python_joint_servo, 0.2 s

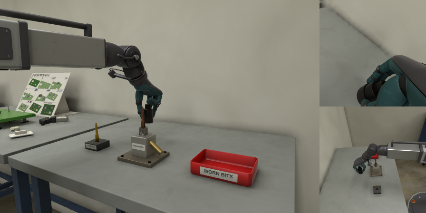R joints 11 88 169 5 -52 -9, 796 -120 109, -1 0 -100, 100 -8 -1, 31, tips 15 23 122, 24 68 123, 7 71 123, -8 28 64, -17 31 56. Torso joints 691. Base. Camera 133 -586 264, 84 52 -16, 52 -85 -2
arm.servo_j([0.196, 1.539, 0.169, 0.089, -0.908, -0.152])
arm.gripper.move(0.031)
arm.move_thumb(0.015, 0.023, 0.122)
arm.move_index(0.024, 0.068, 0.123)
arm.move_middle(0.007, 0.071, 0.123)
arm.move_ring(-0.008, 0.028, 0.064)
arm.move_little(-0.017, 0.031, 0.056)
torso.move(0.691)
base.move(0.000, 0.000, 0.000)

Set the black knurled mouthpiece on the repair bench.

arm.servo_j([0.196, 1.455, 0.171, 0.093, -0.821, -0.165])
arm.gripper.move(0.016)
arm.move_thumb(0.017, 0.046, 0.114)
arm.move_index(0.023, 0.058, 0.120)
arm.move_middle(0.006, 0.056, 0.118)
arm.move_ring(-0.008, 0.029, 0.063)
arm.move_little(-0.016, 0.031, 0.057)
